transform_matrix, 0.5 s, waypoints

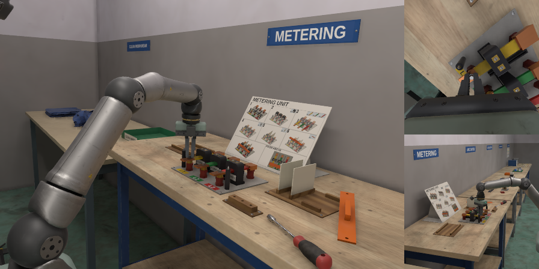R 593 248 68, 0 0 -100, 84 -54 0, 9. Base. Camera -48 -696 385, 58 79 -21, 81 -59 4
matrix: 0.542 0.841 0.002 0.593 0.841 -0.542 0.005 0.248 0.005 -0.001 -1.000 0.068; gripper: 0.009
base: 0.000 0.000 0.000

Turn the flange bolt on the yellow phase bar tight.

matrix: 0.808 0.590 -0.002 0.592 0.590 -0.808 -0.003 0.247 -0.003 0.002 -1.000 0.069; gripper: 0.024
